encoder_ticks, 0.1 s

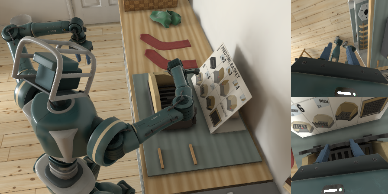R joints 95 27 -102 70 -108 82 -89, 631 -234 139, 29 -31 -91, -72 -70 1, 62. L joints 131 60 -110 116 -65 96 69, 374 259 284, 0 -1 -100, 27 -96 0, 46. Torso joints 392. Base. Camera -328 -665 1225, 54 40 -74, 59 -81 -1
3126,2356,886,2839,822,2982,1034,62,3538,2736,796,3372,1306,3138,2835,46,392,0,0,2048

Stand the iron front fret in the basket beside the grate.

3124,2356,885,2843,819,2980,1038,52,3539,2738,796,3374,1305,3138,2836,46,392,0,0,2048
